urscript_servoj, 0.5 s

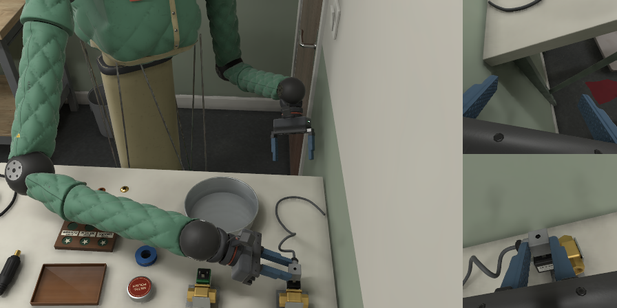R joints 42 29 -48 83 -100 35 -34, 932 -35 91, 52 75 -41, 82 -57 0, 27. L joints -15 12 3 130 30 -71 125, 564 255 -1, 64 -36 -68, -73 -56 -39, 110. Torso joints 835. Camera 1372 -424 989, -63 36 -69, 49 87 0
servoj([0.7326, 0.5087, -0.8427, 1.4552, -1.7455, 0.6043, -0.5940]) # right
rq_move(193) # right
servoj([-0.2578, 0.2051, 0.0463, 2.2674, 0.5266, -1.2434, 2.1900]) # left
rq_move(0) # left
set_torso([0.835])

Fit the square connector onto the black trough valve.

servoj([0.7275, 0.5000, -0.8451, 1.4374, -1.7337, 0.5968, -0.6174]) # right
rq_move(255) # right
servoj([-0.2558, 0.2056, 0.0467, 2.2647, 0.5280, -1.2438, 2.1899]) # left
